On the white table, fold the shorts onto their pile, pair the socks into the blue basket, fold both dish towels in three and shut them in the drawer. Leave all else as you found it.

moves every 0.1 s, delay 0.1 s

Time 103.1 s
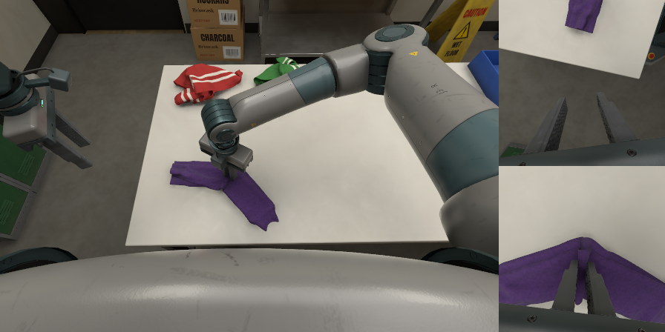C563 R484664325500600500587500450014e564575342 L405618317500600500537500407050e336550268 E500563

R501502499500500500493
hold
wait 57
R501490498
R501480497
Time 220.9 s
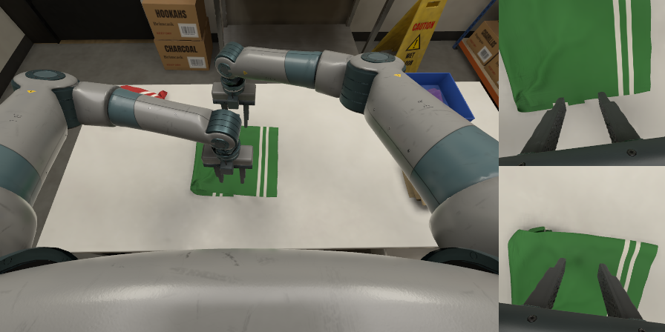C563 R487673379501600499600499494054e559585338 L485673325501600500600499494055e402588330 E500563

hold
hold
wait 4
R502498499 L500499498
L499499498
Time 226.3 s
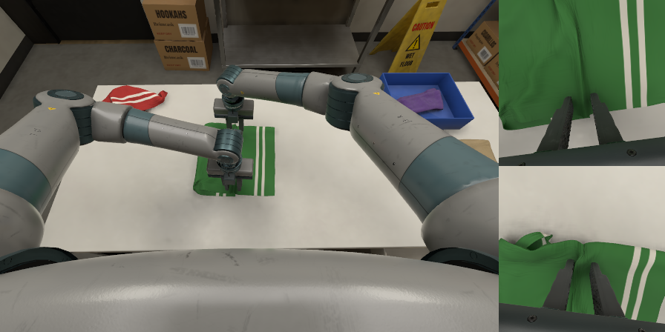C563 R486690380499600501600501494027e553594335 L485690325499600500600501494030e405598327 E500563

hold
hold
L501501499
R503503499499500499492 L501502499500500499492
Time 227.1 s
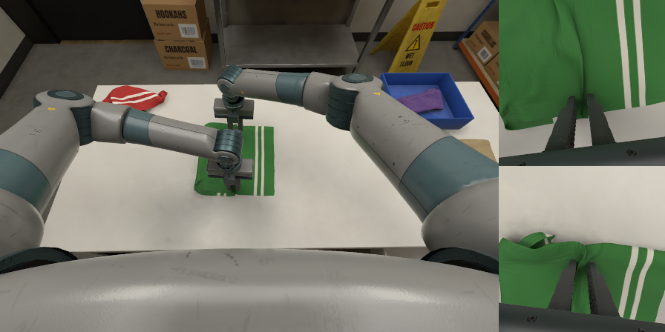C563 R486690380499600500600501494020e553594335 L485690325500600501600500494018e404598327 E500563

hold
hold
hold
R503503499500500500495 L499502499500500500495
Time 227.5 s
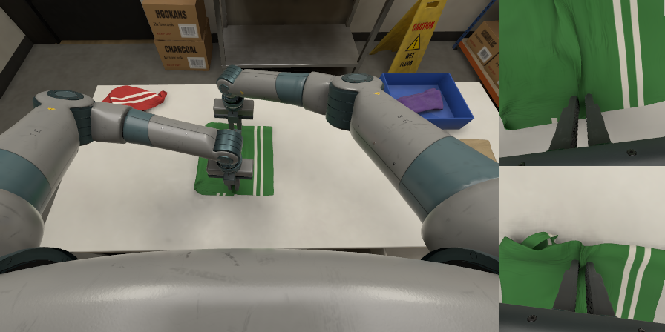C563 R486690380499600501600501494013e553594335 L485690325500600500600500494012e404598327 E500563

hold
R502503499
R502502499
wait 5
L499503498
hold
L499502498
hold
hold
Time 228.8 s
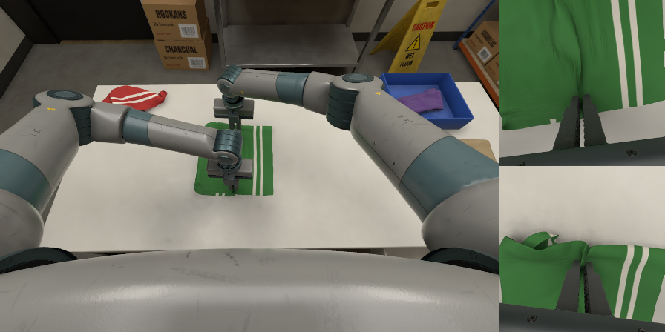C563 R486690380499600501600501494008e553594335 L485690325500600501600500494006e404598327 E500563

hold
L499503499
hold
L499502499
hold
hold
hold
hold
L499503499
hold
L499502498
hold
hold
hold
L499503499
hold
L499502499
hold
hold
hold
hold
hold
L499503499
hold
hold
L499502499
hold
hold
hold
hold
hold
hold
L499503499
hold
L499502499
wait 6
L499503499
hold
L499502499
hold
hold
hold
hold
R502497499 L499497498
R502491499 L499492498500499501500
R502483499500500499500 L500483498500499501495
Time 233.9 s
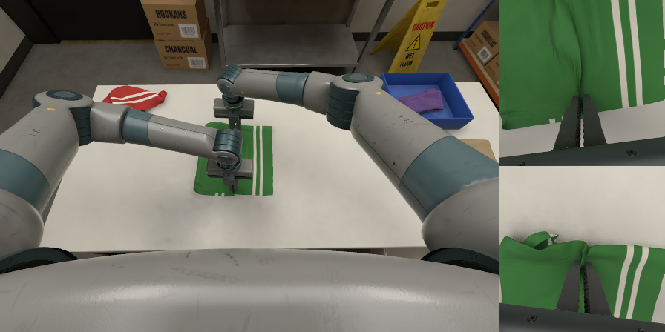C563 R486689380499600501600501494006e553594335 L485690325500600500600500494005e404598327 E500563

R501475499500500499495 L501476499
R501471499 L501471499500500500500
R501470499 L500470499
R501470499 L501470498
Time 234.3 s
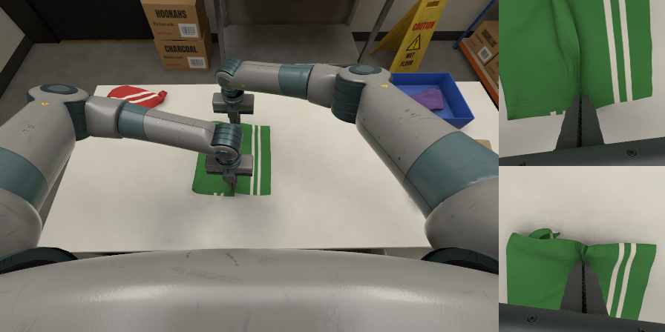C563 R486683380500600501600500494002e555590336 L485684325499600500600501494003e403595328 E500563

R501470499 L501471499e499483508
R500470499499500500500 L501470499e499482508
R500471499 L501471498e498483507
R500475499 L500475498e500485506
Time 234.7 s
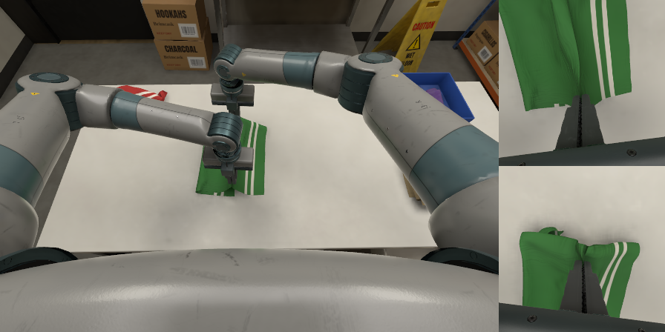C563 R486674380500600500600500494002e558585338 L485674325500600500600500494003e402590330 E500563

R501481499 L500481498
R501488499
hold
hold
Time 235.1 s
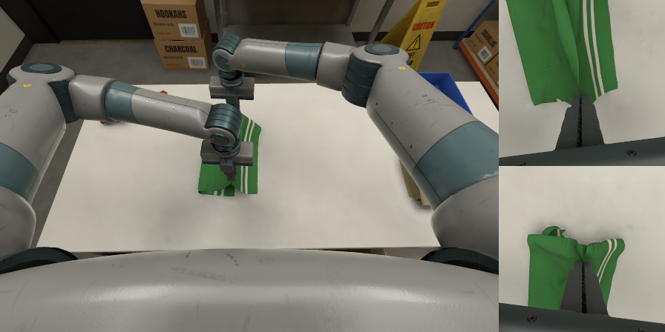C563 R486667380500600500600500494002e559582339 L485667325500600500600501494003e402586332 E500563

hold
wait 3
R497491499 L498491499
R494482499 L494481499
R489469499 L489468500
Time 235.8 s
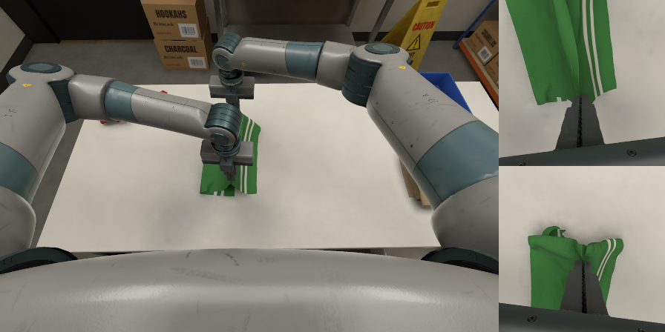C563 R486666380500600500600500494002e559581339 L485667324499600500600501494003e402585332 E500563

R485460499 L485460500499499500500
R483454499 L483455500
R482453499 L483453499499500500500
R485452500 L484452499
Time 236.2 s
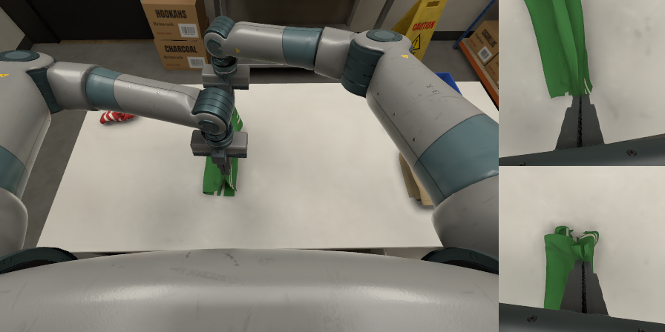C563 R482655380500600500600500494002e556575341 L480655325500600500600500495003e397578332 E500563

R488451499 L486451499500501500500e483465501
R491450499500502500500 L488450499500502500500
R495450498500503500500 L490450499500503500500
R498450498500504500500 L492450499500504500500
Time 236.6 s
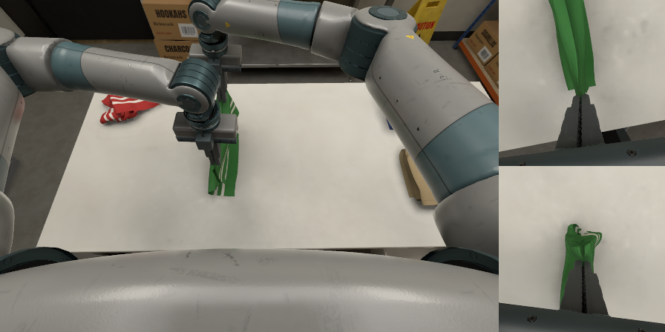C563 R477640380500600500600500494002e553566343 L475640325500600500600500494003e391567332 E500563

R502450498500504500500 L493451498500504501500
R508454497500505500500 L495454498500505501500
R513459495500507500500 L497459498499507501500
R521467493500511500500 L499467498499511500500
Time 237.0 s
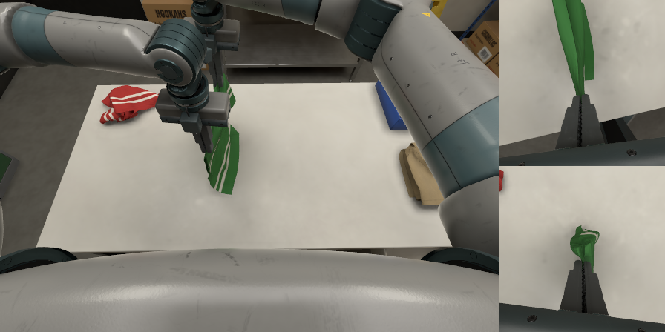C563 R477624380500600500599500489002e554557344 L473624325500600500599500490003e389556332 E500563

R527473492500515500500 L501473498500515500500
R533479490500518500500 L503480498500518500500
R537483489500519500500e536499498 L504483499500519500500
R539486488500519500500 L505486499500519500500
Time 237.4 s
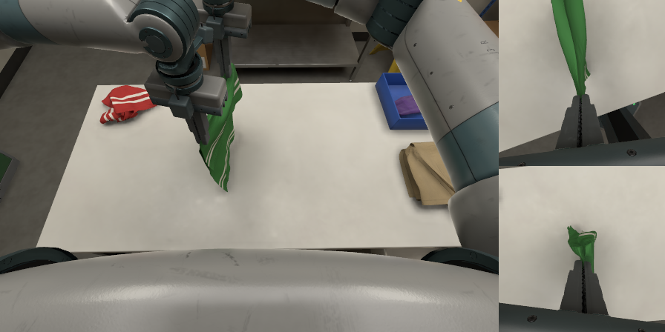C563 R484614378500600500597500475002e563553345 L472614325500600500597500475003e388550333 E500563

R539487487500519500500 L505487500500519500500
R538489486499519500500 L505489500500519500500
R537489484499519500500 L505489501500519500500
R537490484499519500500 L505490502500519500500
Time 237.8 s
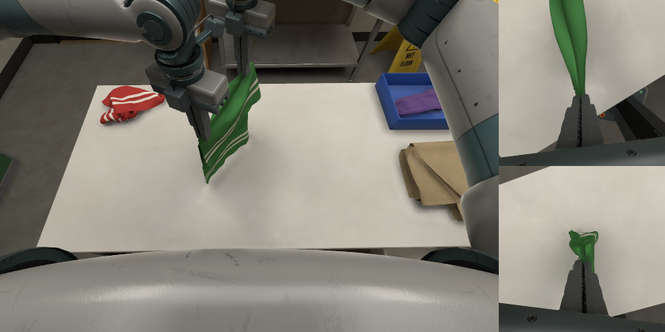C563 R495611375500600501590500457002e575553343 L473611325500600499590499457003e389547333 E500563

R537491483500519500500 L506491503500519500500
R536493482500519500500 L507493503500519500500
R536494482500519500500 L508495504501519500500
R535496481499519500500 L508497505501519500500
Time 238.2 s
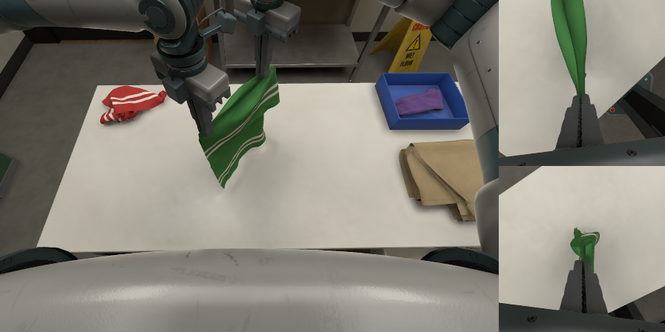C563 R507608370500600501579500439002e588552341 L475608326500600499579499439003e391546334 E500563

R534497480499519500500 L508498506501519500500
R533499479499519499500 L508499507500519500500
R532499479500519499500 L509499508500519500500
R531499478500519500500 L510499508500519500500
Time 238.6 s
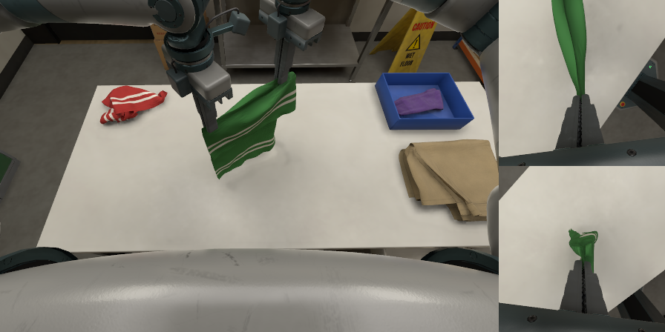C563 R519607364500600500562500422002e599552337 L477607328500600500562500422003e393546335 E500563

R530499478500519500500 L511499508501519500500e512500505
R530499477499519500500 L512499509501519500500e511498504
R529499477499519500500 L513499509501519500500
R528500476500519500500 L513500510500519500500
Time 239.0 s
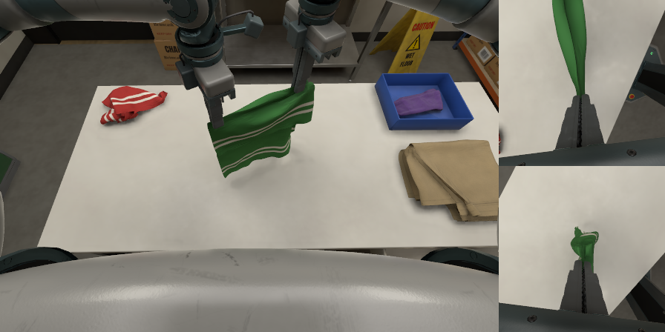C563 R528608358500600501546501411002e609553332 L480608331500600500546500411003e397546337 E500563

R527498476500519500500 L514498510500519500500
R526498476500519500500e527497482 L515499511500519500500
R525499475499519500500 L516499511501519500500
R523499475499519500500 L517499511501519500500
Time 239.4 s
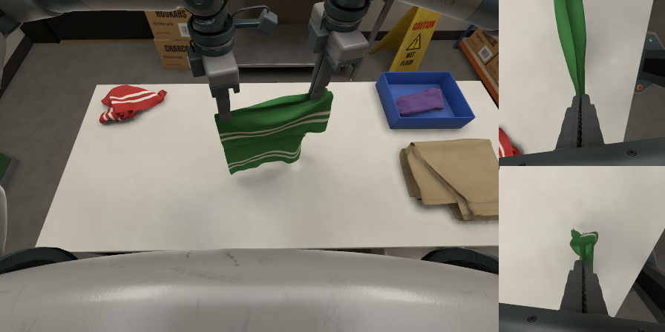C563 R538606349500600501523501403002e619553326 L485606335500600499524499403003e401545339 E500563

R522500475499519500500 L516500510501518500500
R519499479500516499500 L514500509500516500500
R515499484500512499500 L510500507500512500500
R508499490500507499500 L506499504
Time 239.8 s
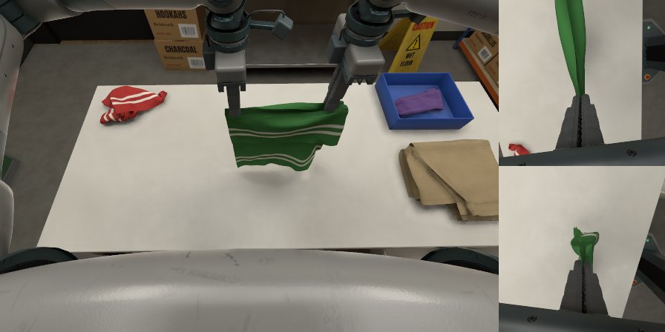C563 R545607342500600500503500400002e626553320 L491607339500600500503500400003e406546341 E500563

hold
R500499497
L499499499
L499499499500501500500
